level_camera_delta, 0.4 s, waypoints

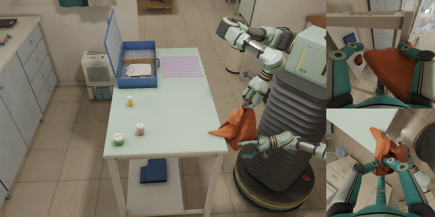R 397 816 953, -35 93 -14, 93 36 2, 3, tips 0 -7 147, 11 5 148, -6 6 148. L 407 1083 923, -96 26 7, -26 -83 -49, 87, tips 0 51 147, 44 -26 147, -44 -26 147. Base. Camera 1855, 0 66 75, 100 1 0

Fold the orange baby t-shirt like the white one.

R501500499500500500541t500530477i462479463m537477462 L500500502500500500486t500492500i494503500m506504500
